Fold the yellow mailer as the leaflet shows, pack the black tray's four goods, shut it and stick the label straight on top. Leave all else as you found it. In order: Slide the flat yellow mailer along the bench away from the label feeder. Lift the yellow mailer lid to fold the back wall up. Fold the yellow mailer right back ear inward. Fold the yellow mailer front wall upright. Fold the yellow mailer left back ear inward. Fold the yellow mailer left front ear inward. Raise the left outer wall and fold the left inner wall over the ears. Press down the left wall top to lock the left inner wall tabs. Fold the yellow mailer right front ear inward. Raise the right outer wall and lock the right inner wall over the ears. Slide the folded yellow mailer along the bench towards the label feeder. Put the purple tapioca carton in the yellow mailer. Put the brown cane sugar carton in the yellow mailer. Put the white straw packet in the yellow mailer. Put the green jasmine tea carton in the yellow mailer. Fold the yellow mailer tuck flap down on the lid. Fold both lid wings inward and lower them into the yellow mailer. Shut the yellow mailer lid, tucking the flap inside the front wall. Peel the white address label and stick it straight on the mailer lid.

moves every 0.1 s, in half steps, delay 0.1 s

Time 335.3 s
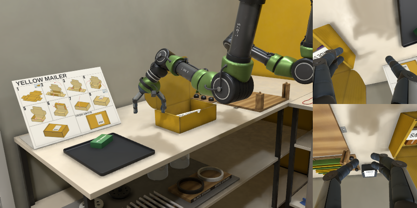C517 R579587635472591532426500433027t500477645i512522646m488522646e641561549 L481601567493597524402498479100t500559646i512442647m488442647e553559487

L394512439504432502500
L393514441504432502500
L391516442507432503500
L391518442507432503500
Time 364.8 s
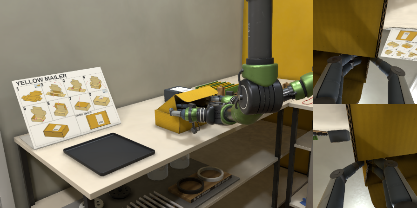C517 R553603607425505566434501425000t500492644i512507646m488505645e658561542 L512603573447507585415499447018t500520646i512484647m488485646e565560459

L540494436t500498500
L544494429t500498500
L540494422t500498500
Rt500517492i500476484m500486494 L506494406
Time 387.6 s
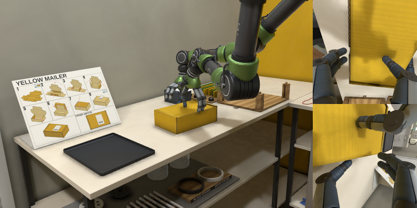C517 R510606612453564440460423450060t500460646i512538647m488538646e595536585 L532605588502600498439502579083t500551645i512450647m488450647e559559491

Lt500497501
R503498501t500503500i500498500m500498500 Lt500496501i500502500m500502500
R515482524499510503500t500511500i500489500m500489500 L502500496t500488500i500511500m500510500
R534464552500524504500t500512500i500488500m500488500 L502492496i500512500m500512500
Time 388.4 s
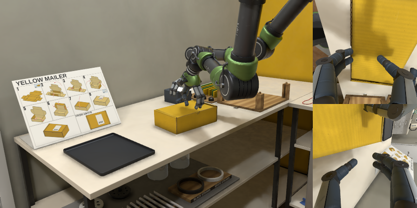C517 R516602624436561454454421460036t500473646i512527647m488527647e604542584 L532602588503600497439505579052t500536646i512467647m488467647e559559492

R562514589500588533500i500496500m500496500 L475468516496486479500t500488500i500512500m500512500
R558516586500588533500t500501501i500497501m500497501 L469478518495484474500t500494500i500504500m500504500
R557518585501588535500t500507498i500495499m500495499 L467484519496484472500t500491497i500507498m500507498
R557516585503588534500t500501500i500499500m500499500 L469488518496484472500t500495500i500504500m500504500
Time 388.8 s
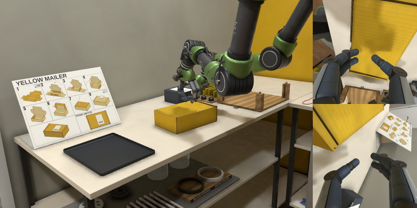C517 R524604637415550484454414478026t500478646i512522646m488522646e619552576 L529597590513599495435512575030t500524646i512478647m488477647e556557498

R559516584503588534500t500499500i500499500m500499500 L469488518496484472500t500492497i500507498m500507498
R560514583503588534500t500497501m500501501 L469488518496484472500t500501501i500500501m500500501
R561514584501588535500 L469490518496482472500t500497499i500503499m500503499
R561514587501588535500 L469490518496482472500t500490497i500508498m500508498
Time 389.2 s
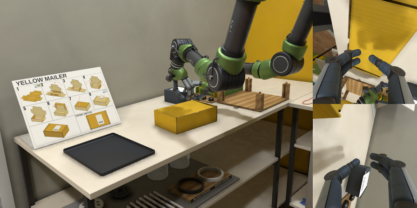C517 R533607653411532531466406499023t500480645i512520646m488520647e628557568 L524595594530595495432525569019t500518644i512482646m488482646e551554505

R557512582501582535500 L469490518496482472500t500501501i500501500m500501500
R552510574500574533500 L469488518496484472500t500496499i500504499m500504499
R538506552500554526500 L469488518496484472500t500506503i500495502m500495502
L469488518498484471500
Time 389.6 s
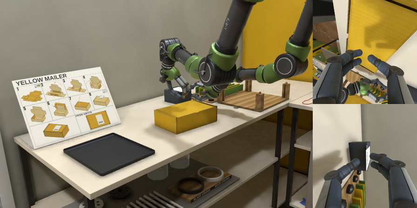C517 R542608667427517567485402509024t500479645i512520646m488520647e631558565 L520594597545589496430538561011t500515644i512486645m488486645e545551510

L469490518498482471500
R504498502 L469490515496482472500
R502498499500502500500 L469490515496482472500t500501500
L469488515496484472500
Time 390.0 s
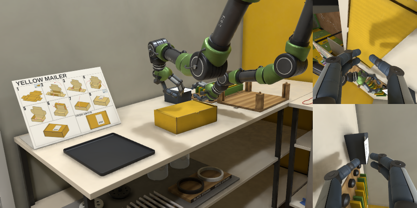C517 R544609669433514573491401510024t500479645i512520646m488520647e630558565 L515592600558581499432549554019t500518646i512482647m488482647e539546516

L477490512498488478500
hold
hold
hold
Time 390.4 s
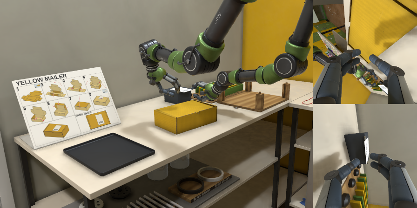C517 R544609669434514573491401511024t500479645i512520646m488520647e630558565 L512591602567574501435558549020t500519645i512482647m488482647e533542519

hold
hold
R485502514t500502500i500498500m500497500
R469504529t500503499m500497499
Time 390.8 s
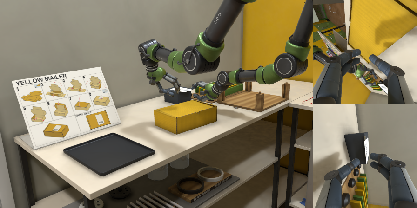C517 R544609669434514573491401511024t500479645i512520646m488520647e630558565 L512591602567574502435558549020t500519645i512482647m488482647e533542519

R458504541500498500500t500511496i500492498m500491497
R458502541t500502499i500499499m500498499
R464500537t500508497i500493498m500493498
R472498527t500498502i500500501m500500501
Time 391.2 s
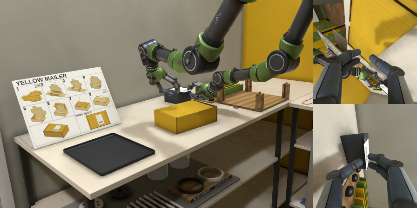C517 R538610675433514573491401510012t500486643i512515645m488515645e625555571 L512591602567574502435558549020t500519645i512482647m488482647e533542520

R483498518t500500502i500498501m500498501
Rt500499503i500499502m500499502
Rt500502501i500497501m500497501
Rt500504500i500496500m500496500
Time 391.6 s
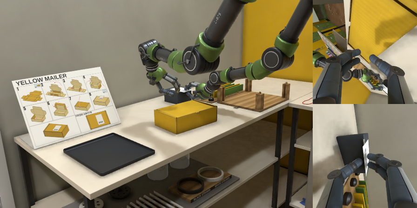C517 R536610679433514573491401511010t500486645i512513647m488513646e621553576 L512591602567574502435558549020t500519645i512482647m488482647e533542519

Rt500505500i500495500m500495500
Rt500505500i500495500m500495500
R501498497t500504500i500495500m500495500
Rt500501499i500499499m500499499
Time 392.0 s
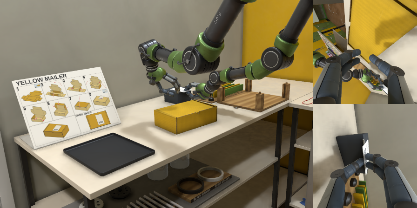C517 R535610679433514573491401511000t500491645i512508647m488508647e621552576 L512591602567574502435558549020t500519645i512482647m488482647e533542519

Rt500508496i500493497m500493497
Rt500517491i500487493m500487493
Rt500522487i500482491m500482491
R502496496m500482491
R508478490i500482491m500481491
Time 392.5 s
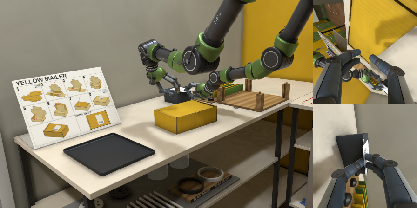C517 R535610679433514573491401510000t500494644i512507646m488507646e621552576 L512591602567574502435558549020t500519645i512482647m488482647e533542519

R518458479
R540436455
R559420426t500519489
R545418400499500498500
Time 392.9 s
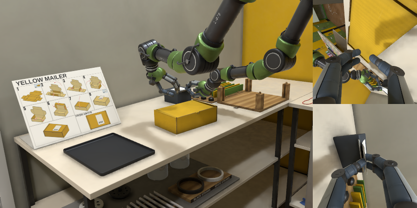C517 R537605677433515573490401511000t500495643i512506646m488506646e624555572 L512591602567574502435558549020t500519645i512482647m488482647e533542519

R515426379495498496500
R480440365493498493500
R459450358492498491500
R453458349492502491500
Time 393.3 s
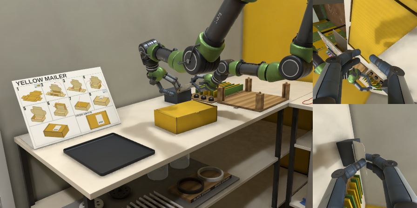C517 R542595663433517572489401513000t500495643i512506646m488506646e634560558 L512591602567574502435558549020t500519645i512482647m488482647e533542519

R457462345493504493500
R467468338496508493500
R478476336498510494500
R487490335502512499500
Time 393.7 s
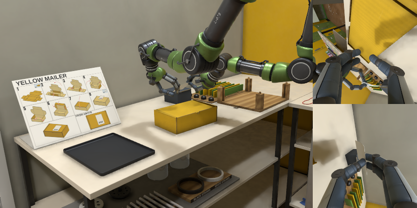C517 R535589640435523572484403517000t500495643i512506646m488506646e639561550 L512591602567574502435558549020t500519645i512482647m488482647e533542520

R494500335506512501500
R503514334509512506500
R510524339511510510500
R513526358510506512500
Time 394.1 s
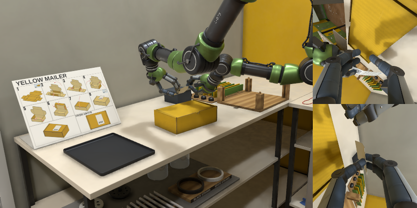C517 R533588612440523577484403517000t500495643i512506646m488506646e645561545 L512591602567574502435558549020t500519645i512482647m488482647e533542520

R515524386510502512500t500518490m500481490
R512516426506500510500
R507510460504500507500
hold
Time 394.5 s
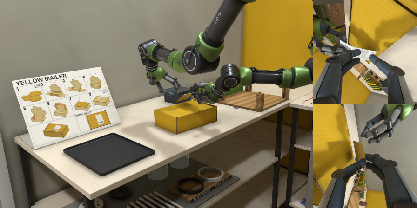C517 R535591593441515580490401512000t500495643i512506646m488506646e652561545 L512591602567574502435558549020t500519645i512482647m488482647e532542520

hold
hold
hold
R501512497494500494500
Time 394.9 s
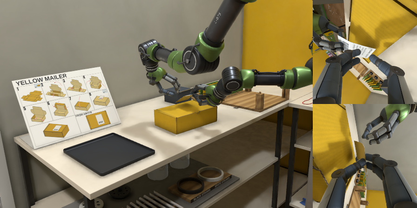C517 R535592591441514580492401511000t500495643i512506646m488506646e652561545 L512591602567574502435558549020t500519645i512482647m488482647e532542520

R501526497486500490500 L506500498
R501534497478502484500 L527510504
R504534495473502480500 L553520511
R506528494469500477500 L573530517500498500500
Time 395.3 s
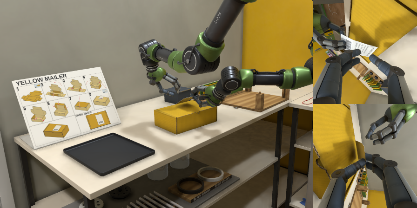C517 R535594591442518579489402515000t500495643i512506646m488506646e651561545 L512591602567574502435558549020t500519645i512482647m488482647e533542520

R507524493465500475500 L580530520
R506522494465500475500 L561524513
R503520493465500475500 L539512508
R502514496474500481500 L516504502
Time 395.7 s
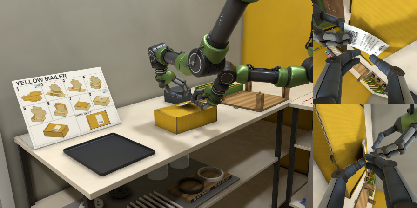C517 R536599590446538575478407531000t500495643i512506646m488506646e647561545 L522595605567574502435558548020t500519645i512482647m488482647e538544519

hold
Rt500517491i500482490m500480489
hold
R501498497
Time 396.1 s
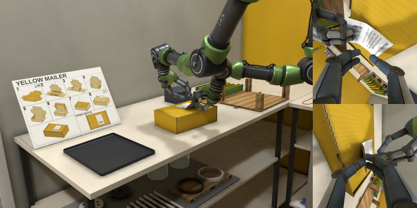C517 R536602590450553569469415543000t500495643i512506646m488506646e644561545 L525596606567574502435558548020t500519645i512482647m488482647e539544519

hold
L501504497
L502526496
L504550495
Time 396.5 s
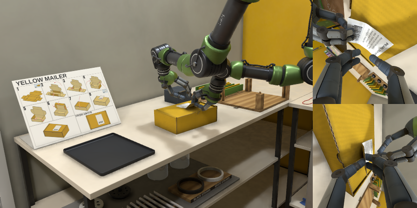C517 R536602590450553569469415543000t500495643i512506646m488506646e644561545 L525596606567574502435558548020t500519645i512482647m488482647e539544519

L506560494
Rt500513493i500486493m500485492 L506554494
R502496499t500505498i500495498m500495498 L504536495
R502496499t500499500i500501500m500501500
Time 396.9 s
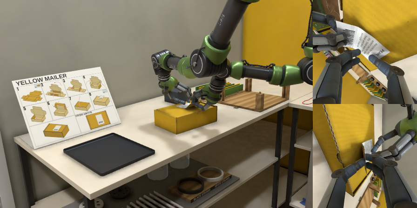C517 R536602590450553569469415543000t500495643i512506646m488506646e644561545 L525603606567574503435558549017t500516644i512482647m488482647e539544519

R502494499t500498500i500502500m500502500 Lt500508503
R502492499t500497500i500503500m500503500 Lt500511504
Rt500496500i500504500m500504500 Lt500513505
Rt500487501i500510500m500511500 Lt500515506
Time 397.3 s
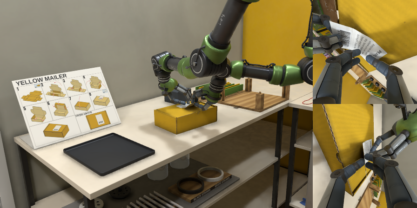C517 R536601589450553569469415543000t500492644i512508646m488508646e644561545 L525605606567574503434557549012t500511642i512482647m488482647e539544519

Rt500485501i500510500 Lt500517506
Rt500486501 Lt500518506
Rt500490501i500504501 Lt500520506
Lt500522506
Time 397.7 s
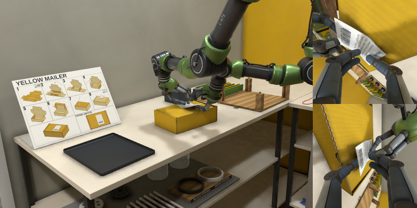C517 R536601590450553569469415543023t500478645i512518646m488518646e643561545 L525605606567574503434557549012t500511643i512482647m488482647e539544519

Lt500523506
Rt500499500 Lt500525506
R501500497t500501500 Lt500526506
R506496491 Lt500527506
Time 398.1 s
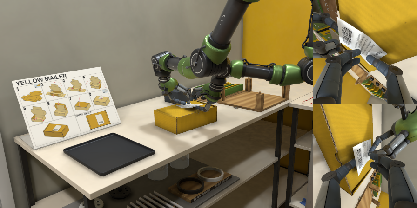C517 R536601590450553569469415543028t500474646i512519647m488519646e643561545 L525604606567574503434557549013t500512643i512482647m488482647e539544519

R512494485500498500500t500502500 Lt500529506
R519490478t500502500 Lt500530507
R525490472t500503500 Lt500532507
R527490468t500503499 Lt500534507
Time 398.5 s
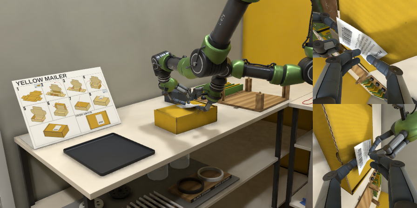C517 R537601589450552569469415543026t500476646i512519647m488519646e644561545 L525604605567574503435558549013t500512643i512482647m488482647e539544519

R531490463 Lt500536506
R548480457t500503498 Lt500537506
R569470456 Lt500537505
R590464480t500502499 Lt500537504
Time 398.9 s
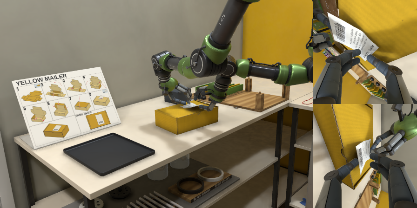C517 R540599585449552569469415542024t500477646i512519647m488519646e649561545 L525604605567574503434558549014t500513644i512482647m488482647e539544519

R601464516 L503518493t500537504
R605466549 L504508495t500537504
R607466562 L504494495
R605466568 L507476488
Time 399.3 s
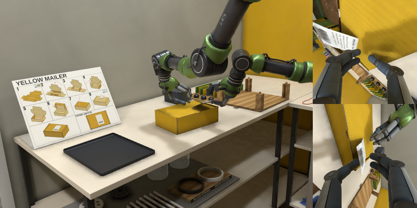C517 R556593583449553568469415543022t500480645i512519647m488519646e663560543 L526603605567574503434557549018t500517645i512482647m488482647e539544519

R600468564 L513460480
R575476547t500499501 L526464462t500526501
L537478447t500516500
L539508446t500503500
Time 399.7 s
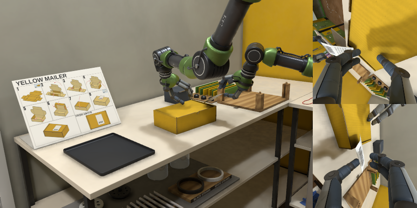C517 R571589593449553568469415543022t500480645i512519647m488519646e674557535 L527598603567574503434558549043t500542649i512482647m488482647e541547516

L533536455t500492500
R503498498 L519550471t500486500
L512556482t500485499
L509548487t500488499
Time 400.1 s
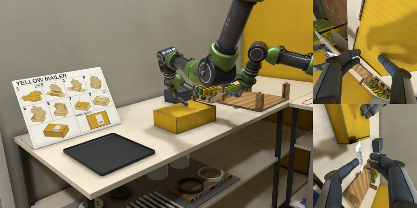C517 R573588594449553568469415543023t500479646i512519647m488519646e675556534 L531600597566575504434556549037t500537648i512482647m488482647e545551509

L508534490t500493500
L508512490t500499501
Rt500500499 L510490489
L512468485t500507503
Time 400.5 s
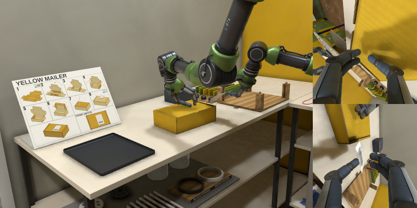C517 R573588595450553568469415543023t500479646i512519647m488519646e675556534 L532604597567574504434557549016t500515644i512482647m488482647e545551509

L516452480
L526456467t500502501
L535474454t500499499
L533508455
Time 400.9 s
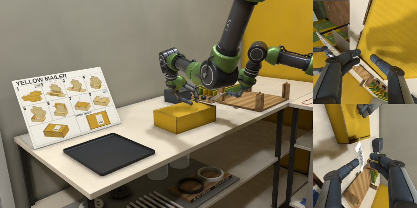C517 R573588595450553568469415543023t500479645i512519647m488519646e675556534 L534599594567574503434558548022t500521647i512482647m488482647e546553506

Rt500500501 L525536465t500498499
L513548480
L508546490
L502532496
